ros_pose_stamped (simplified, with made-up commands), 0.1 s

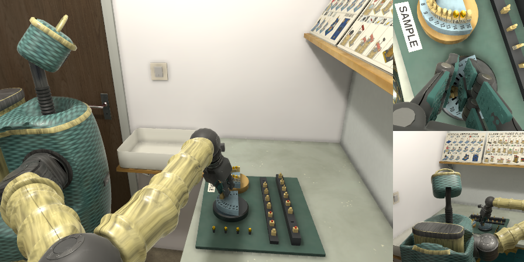R 629 -88 87, 29 35 -89, 78 -63 0, 12. Base. Camera 555 -885 646, -2 91 -40, 100 0 -4
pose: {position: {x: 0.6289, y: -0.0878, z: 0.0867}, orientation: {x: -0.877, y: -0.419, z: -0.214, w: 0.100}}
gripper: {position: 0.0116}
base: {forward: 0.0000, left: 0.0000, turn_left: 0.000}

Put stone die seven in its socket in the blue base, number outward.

pose: {position: {x: 0.6285, y: -0.0874, z: 0.0855}, orientation: {x: -0.878, y: -0.419, z: -0.210, w: 0.099}}
gripper: {position: 0.0218}
